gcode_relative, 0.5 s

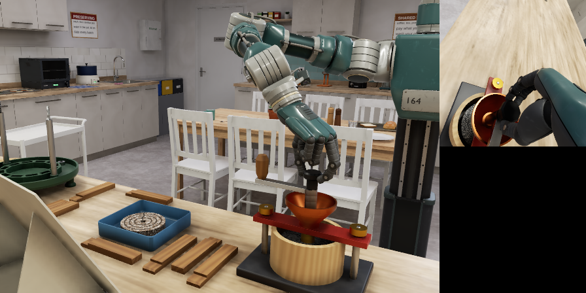R 513 -179 1129, -6 0 -100, 30 95 -2, 30, tips 14 24 124, 24 68 125, 6 69 125, -10 41 57, -21 40 52. Base. Camera 1236 -15 1357, -86 -44 -24, -46 89 1

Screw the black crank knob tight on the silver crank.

G91 G1 X0.6 Y0.0 Z-1.3 A-0.8 B0.1 C-36.0 S14.7
M100 (thumb) 2.1 5.2 -2.8
M100 (index) -0.5 -1.5 -1.0
M100 (middle) -0.4 -1.2 -0.9
M100 (ring) -1.1 2.0 -0.8
M100 (little) -0.5 1.4 -1.4
